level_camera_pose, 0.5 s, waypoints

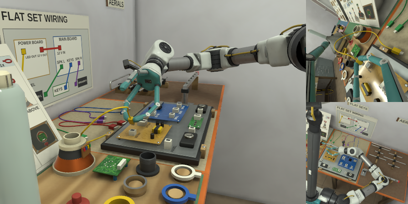R -54 217 593, -27 46 -85, 14 89 44, 66, tips 0 -97 199, 9 5 200, -11 4 201. Base. Camera 1042, 0 29 96, 100 -1 0
R486554398473546415514589544066t500500500i500500500m500500500 B500500500

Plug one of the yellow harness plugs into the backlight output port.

R486557398474545415509589545065i480498493m520498493
